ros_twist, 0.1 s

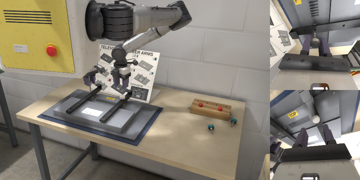R 390 -129 967, 0 1 -100, -41 -91 -1, 48. L 431 67 940, 1 0 -100, -86 51 0, 28. Base. Camera -749 -486 1531, 87 22 -45, 24 -97 -1

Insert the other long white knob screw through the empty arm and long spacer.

right_twist: {linear: {x: -0.001, y: -0.003, z: -0.003}, angular: {x: 0.00, y: 0.00, z: 1.30}}
right_gripper: {position: 0.048}
left_twist: {linear: {x: 0.000, y: 0.000, z: 0.000}, angular: {x: 0.00, y: 0.00, z: 0.00}}
left_gripper: {position: 0.000}
cmd_vel: {linear: {x: 0.000, y: 0.000}, angular: {z: 0.00}}
